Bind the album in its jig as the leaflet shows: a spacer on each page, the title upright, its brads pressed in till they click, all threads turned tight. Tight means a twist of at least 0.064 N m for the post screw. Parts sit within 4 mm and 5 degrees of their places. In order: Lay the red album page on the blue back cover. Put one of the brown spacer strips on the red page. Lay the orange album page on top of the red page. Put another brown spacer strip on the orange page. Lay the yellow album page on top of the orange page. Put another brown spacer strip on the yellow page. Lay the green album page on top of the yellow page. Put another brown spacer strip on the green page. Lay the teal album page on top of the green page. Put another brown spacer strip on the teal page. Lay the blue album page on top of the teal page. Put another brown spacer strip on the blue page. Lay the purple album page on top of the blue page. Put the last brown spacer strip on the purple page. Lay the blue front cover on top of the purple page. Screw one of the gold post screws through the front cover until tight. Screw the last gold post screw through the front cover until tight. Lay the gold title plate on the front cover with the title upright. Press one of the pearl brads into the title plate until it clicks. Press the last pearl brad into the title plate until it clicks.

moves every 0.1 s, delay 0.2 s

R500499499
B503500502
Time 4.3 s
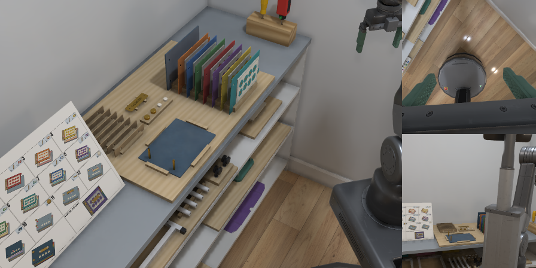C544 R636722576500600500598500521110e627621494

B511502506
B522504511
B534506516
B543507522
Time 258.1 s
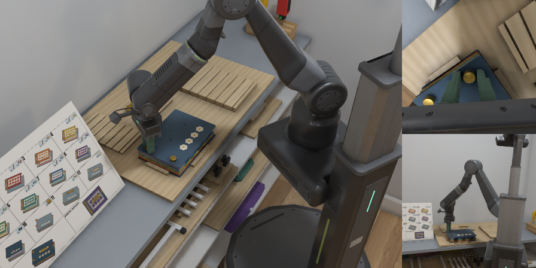C544 R462772522500600500435500576026e519641518

R500500500500440500500
R501499500500440500500
R501499500500440500500
R501499500500440500500
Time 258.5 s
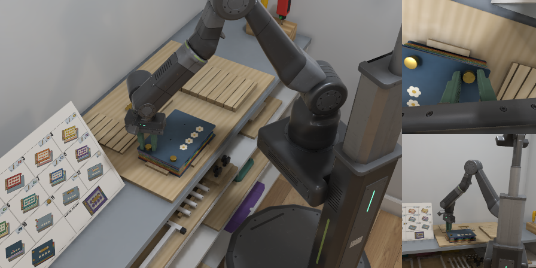C544 R461772522500600500400500497026e519641518

R501500500500441500500
R501499501499441500500
R501499501499440500500
R500499501500440500500
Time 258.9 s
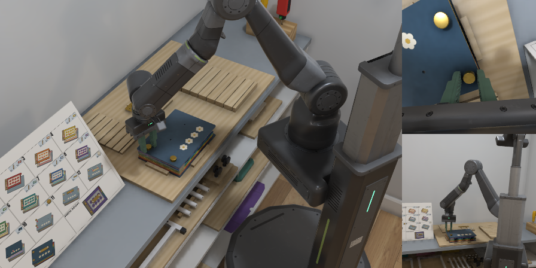C544 R462772522500600500440500420026e519641518

R501500500500454500495
R501500500500477500500
hold
R501499500500500500495
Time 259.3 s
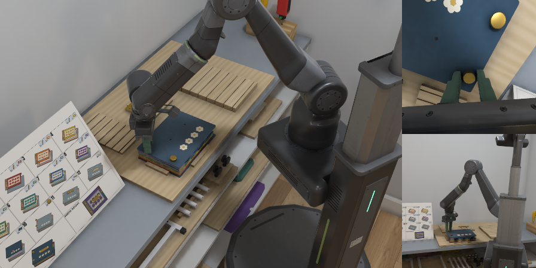C544 R461772522500600500500500400021e519641518

hold
R501499500500500500495
hold
R501499501500500500495
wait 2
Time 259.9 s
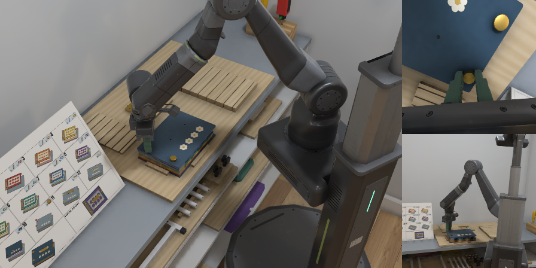C544 R461772522500600500501500400019e519641518

R501500500500525500500
R501500500500550501500
R501500500500559500500
R501500501500560500500
R501500501500560500500
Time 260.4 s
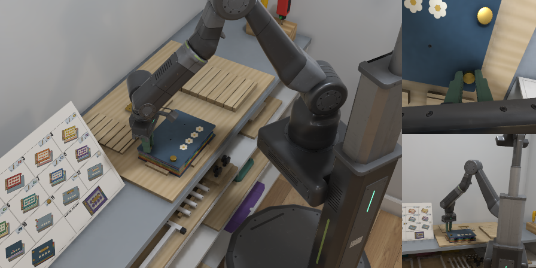C544 R461772522500600500455500411019e519641518

R501500501500560500500
R501500501500560500500
R501500501501559500500
R501500501501559500500
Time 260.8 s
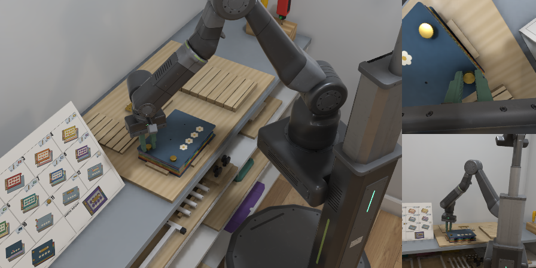C544 R461772522500600500405500469019e519641518

R501500501500560500500
R501500501500560500500
R502500501500560500500
R502500501500560500500
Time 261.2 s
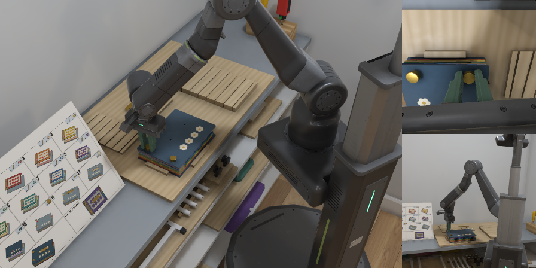C544 R461772522500600500423500564019e519641518

R502500501500560500500
R502500501500559500500
R502500500500559499500
R502500500500560499500
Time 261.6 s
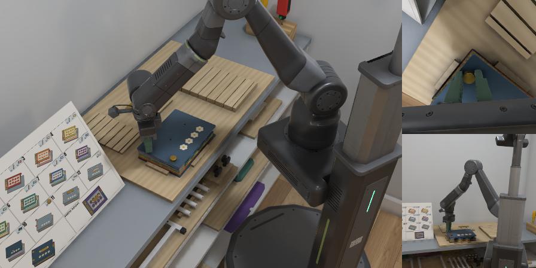C544 R461772522500600500502500600019e519641518

R502500500500560500500
R502500500500560500500
R502500500500560500500
R501500500500560500500
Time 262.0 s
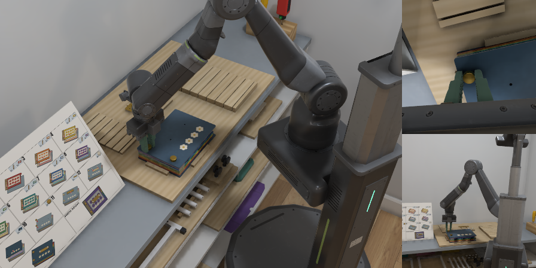C544 R461773522500600500579500561019e519641518

R501500500500560500500
R501500500500560500500
R501500500500559500500
R501500500500559500500
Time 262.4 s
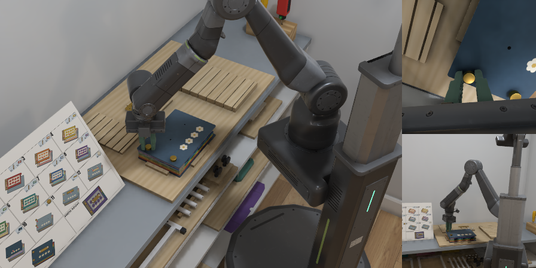C544 R461773522500600500597500476019e519641518

R501500500500556500500
R501500500500535500500
R501500500500513500500
hold
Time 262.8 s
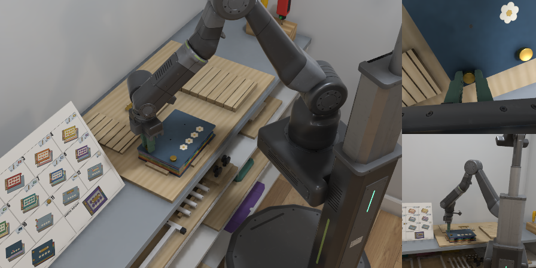C544 R461773522500600500548500412019e519641518

hold
R501500500500499500510
R501500500500500500507
R501500500500500500500
hold
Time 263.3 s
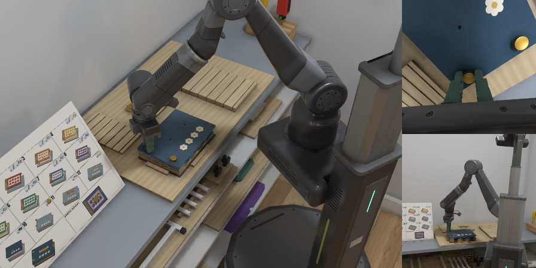C544 R461773522500600500544500410019e519641518

hold
hold
R501499501500496500500
R501499501500475500500
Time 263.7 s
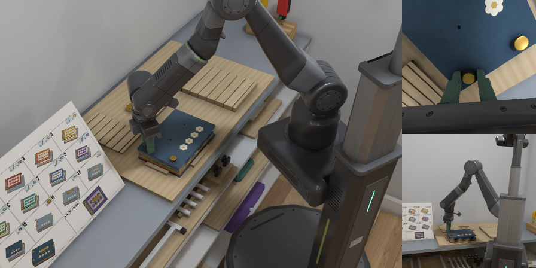C544 R462773522500600500544500410026e519641518

R500499501500453500500
R500500500500442500500
R501500500500440500500
R501499500499440500500
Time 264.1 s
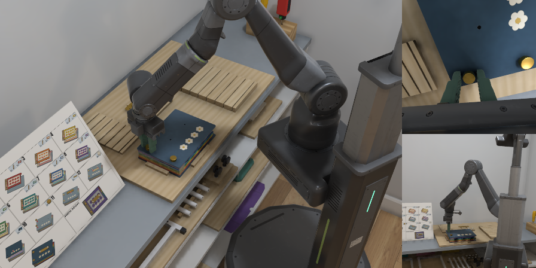C544 R461773522500600500586500450026e519641518

R501499500499441500500
R501499501500441500500
R501499501500440500500
R501499500500440500500
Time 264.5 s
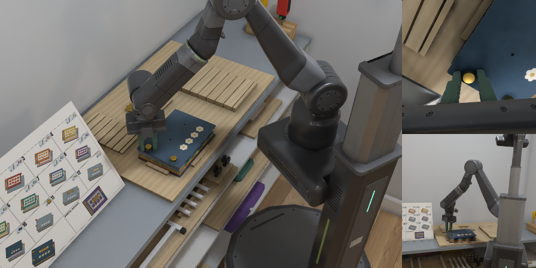C544 R462773522500600500593500536026e519641518

R501500500500440500500
R501500500500440500500
R500499500500440500500
R500499501500441500500
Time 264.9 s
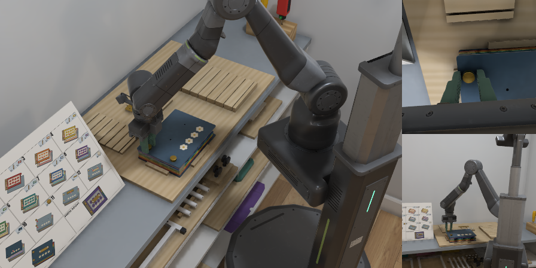C544 R462773522500600500530500595026e519641518

R501499501500441500500
R501500500500440500500
R501500500500440500500
R501499500500440500500
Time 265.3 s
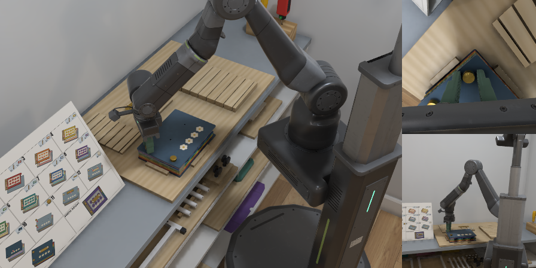C544 R461773522500600500444500583026e519641518

R501499501500440500500
R501499500500441500500
R501500500500441500500
R501499500500440500500
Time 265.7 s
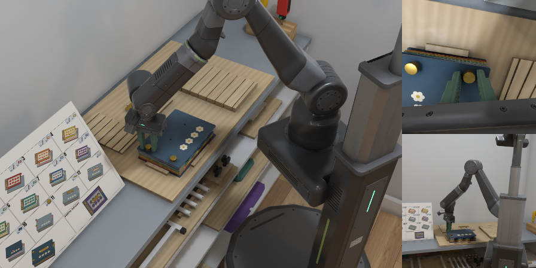C544 R462773522500600500400500508026e519641518

R501499501500440500500
R500499501500440500500
R500500500499440500500
R501500500499440500500
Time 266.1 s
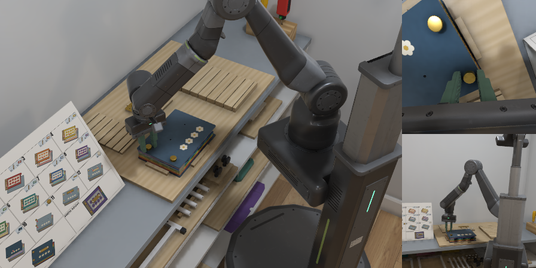C544 R461772522500600500432501427026e519641518

R501499501500445500495
R501499501500465501500
R501499500
R501499500500498500495
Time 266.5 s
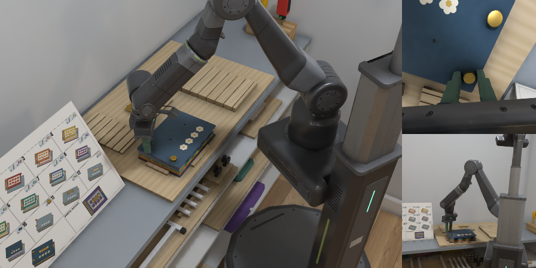C544 R461773522500600500496500400023e519641518

hold
hold
R501499500500501500495
hold
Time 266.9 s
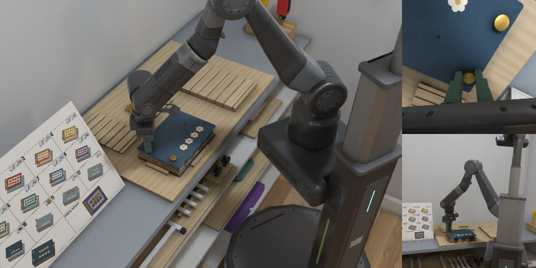C544 R462772522500600500501500400019e519641518

hold
hold
R501500500500525500500
R501500500500550500500
R501500500500559500500
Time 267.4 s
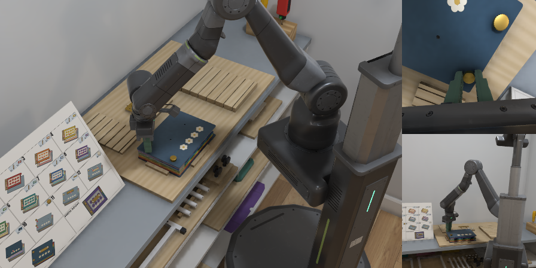C544 R462773522500600500496500400019e519641518

R501500501500559500500
R501500501500559500500
R501500501500560500500
R501500501501560500500
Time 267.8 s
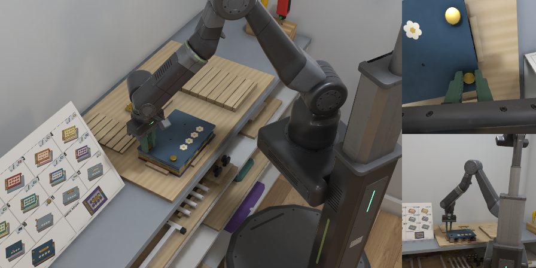C544 R461773522500600500421500439019e519641518

R501500501501560500500
R501500501500560500500
R501500501500560500500
R501500501500560500500
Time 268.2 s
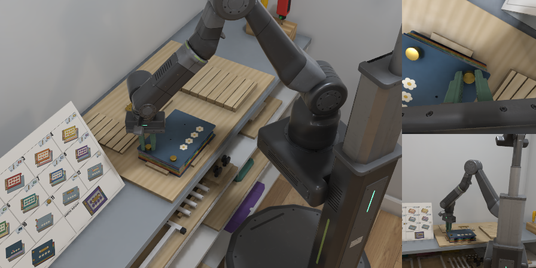C544 R461773522500600500403500524019e519641518

R501500501500559500500
R502500500500559500500
R502500500500560500500
R502500500500560500500
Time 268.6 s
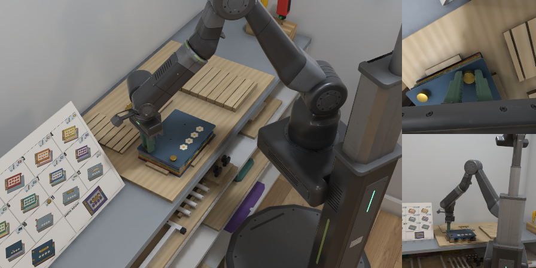C544 R461773522500600500458500591019e519641518

R502500500500560499500
R502500500500560499500
R502500500500560500500
R502500500500559500500
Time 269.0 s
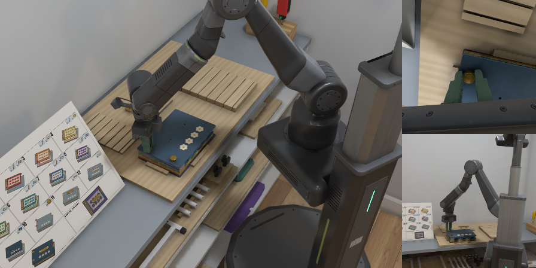C544 R461773522500600500545500589019e519641518

R501500500500559500500
R501500500500560500500
R501500500500560500500
R501500500500560500500
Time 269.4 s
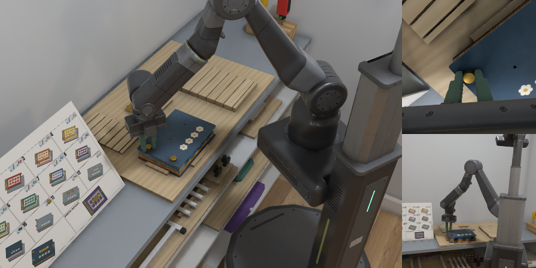C544 R461773522500600500598500521019e519641518

R501500500500560500500
R501500500500560500500
R501500500500555500500
R501500500500535500500
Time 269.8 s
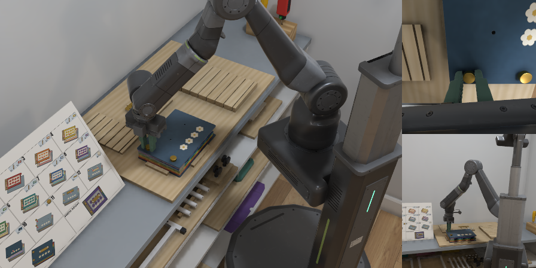C544 R461773522500600500577500436019e519641518

hold
hold
R501500500500500500500
hold
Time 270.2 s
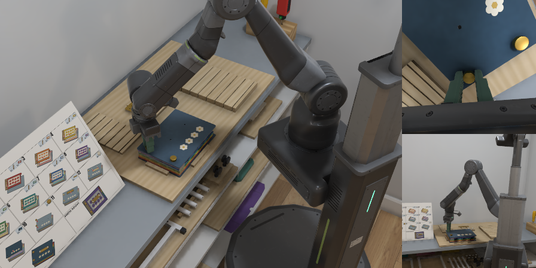C544 R462773522500600500544500410019e519641518

R501500500500500500510
R501500500500500500507
hold
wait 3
R500499501500496500500
